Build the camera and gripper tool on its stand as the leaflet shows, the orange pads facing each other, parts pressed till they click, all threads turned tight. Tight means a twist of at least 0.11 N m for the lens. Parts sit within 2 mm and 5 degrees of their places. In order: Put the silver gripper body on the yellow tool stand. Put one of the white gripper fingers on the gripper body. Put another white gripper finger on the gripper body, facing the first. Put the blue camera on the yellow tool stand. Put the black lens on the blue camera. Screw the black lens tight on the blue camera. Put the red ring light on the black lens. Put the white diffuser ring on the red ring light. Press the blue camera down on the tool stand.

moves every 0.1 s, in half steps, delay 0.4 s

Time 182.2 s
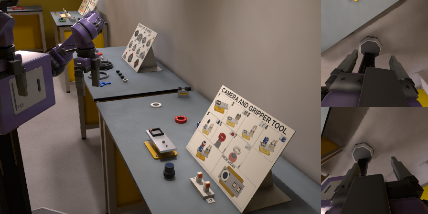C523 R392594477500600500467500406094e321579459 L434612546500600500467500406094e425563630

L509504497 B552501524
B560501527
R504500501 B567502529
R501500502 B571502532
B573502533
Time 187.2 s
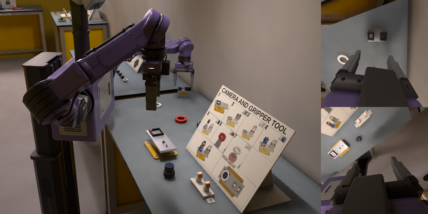C523 R496594479500600500492500400094e431579443 L532660691500600500600500491080e449613701

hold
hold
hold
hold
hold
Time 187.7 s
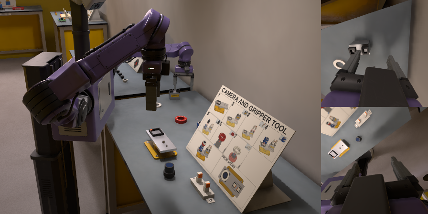C523 R496594479500600500492500400094e431579443 L532663692500600500600500492080e449614701

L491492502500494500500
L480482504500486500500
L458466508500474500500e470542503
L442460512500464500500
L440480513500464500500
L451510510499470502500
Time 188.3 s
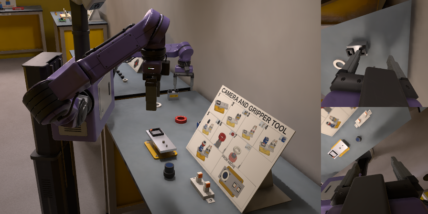C523 R496594479500600500492500400094e431579443 L532663692500600501600500493080e448616701

L471530506499482502500
L487532502
L496520501
hold
hold
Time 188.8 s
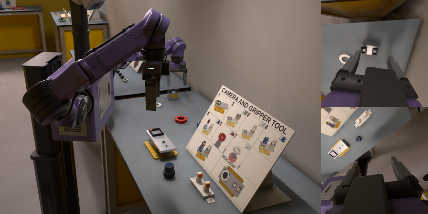C523 R495594479500600500492500400094e431579443 L522658694501600500599499514080e441625701

hold
hold
hold
hold
hold
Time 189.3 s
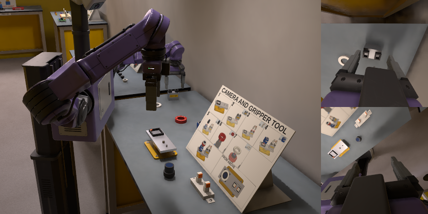C523 R496594479500600500492500400094e431579443 L520662694500600500598500518080e439627701

L495508494
L492518491
L490532491
L491540495
L495538496
L498528499
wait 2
